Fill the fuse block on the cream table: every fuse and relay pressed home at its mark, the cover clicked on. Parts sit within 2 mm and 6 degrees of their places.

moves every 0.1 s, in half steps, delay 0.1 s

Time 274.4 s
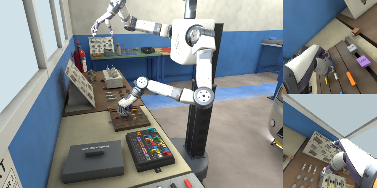C523 R445521548500600500402500482096t515488623i521606624m504606625r487607622l472604602e485505628 L480627478496600498596504529009t515470624i515436625m507457574r490460566l479461560e580586448

Li500505500
Lt500501500i500501500
Lt501495499i501506498m500500499r500500499l500500499
Lt501488497i502511496m500500497r500500497l500500497
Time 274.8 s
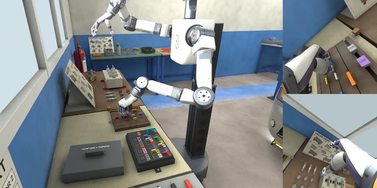C523 R445521548500600500402500482096t515488623i521606624m504606625r487607622l472604602e485505628 L480627478496600498596505529008t515470624i515438626m507457574r490460566l479461560e580586448

Lt501484495i502514495l501500497
Lm500500497r500500497
Lt502484495i503514495m500500497r500500497l501499497
Li502514495m500500497
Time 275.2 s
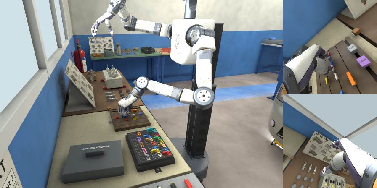C523 R445521548500600500402500482096t515488623i521606624m504606625r487607622l472604602e485505628 L480627478496600498596504529005t515468624i516440625m507456570r490460563l479461557e580586448

Lm500500497r500500497l500500498
Lm500500497r500500497l500500498
hold
Lm500500497r499499498l500499498
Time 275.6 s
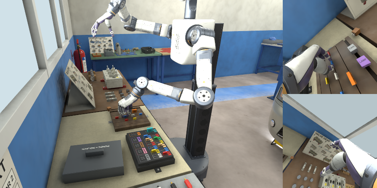C523 R445521548500600500402500482096t515488623i521606624m504606625r487607622l472604602e485505628 L480627478496600498596505529005t515468624i516440625m507456566r491460559l479460554e580586448

hold
hold
L500498502m500499498r500499499l500499499
hold
hold
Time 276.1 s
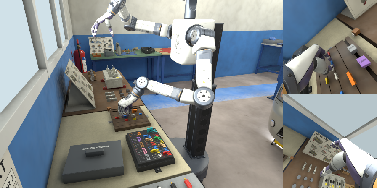C523 R445521548500600500402500482096t515488623i521606624m504606625r487607622l472604602e485505628 L480626478496600498596505529006t515468624i516440625m507455563r490459557l478459552e580586448

Lr500499499l500499499
hold
L500498500
L500486500r500498499
